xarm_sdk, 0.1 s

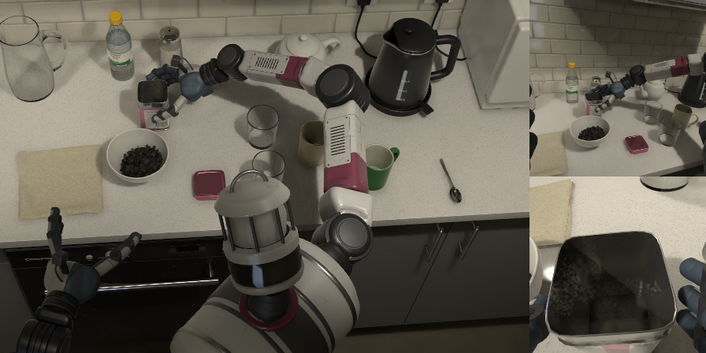R 712 -376 82, 60 57 -56, 69 -73 1, 99, tips 0 -60 145, 23 56 147, 0 56 147, -23 56 147. L 403 92 385, 43 -90 -7, -90 -44 2, 126, tips 0 76 145, 23 -74 147, 0 -74 147, -23 -74 147. Camera -253 515 1695, 32 -46 -83, -77 -63 5
right.set_servo_cartesian([711.6, -375.6, 82.0, 179.5, -56.1, 43.9])
right.set_gripper_position(664)
right.move_thumb(0.0, -60.0, 145.0)
right.move_index(23.0, 56.2, 147.1)
right.move_middle(0.0, 56.2, 147.1)
right.move_ring(-23.0, 55.8, 147.3)
left.set_servo_cartesian([403.3, 91.7, 384.6, 160.3, -85.7, -44.5])
left.set_gripper_position(850)
left.move_thumb(0.0, 75.8, 144.9)
left.move_index(23.0, -74.1, 146.5)
left.move_middle(0.0, -74.1, 146.5)
left.move_ring(-23.0, -74.1, 146.5)

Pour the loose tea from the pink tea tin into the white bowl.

right.set_servo_cartesian([698.3, -388.7, 113.0, 179.5, -56.0, 43.8])
right.set_gripper_position(713)
right.move_thumb(0.0, -62.7, 144.9)
right.move_index(23.0, 61.2, 145.9)
right.move_middle(0.0, 61.2, 146.0)
right.move_ring(-23.0, 61.4, 146.3)
left.set_servo_cartesian([403.0, 91.9, 384.7, 160.4, -85.8, -44.6])
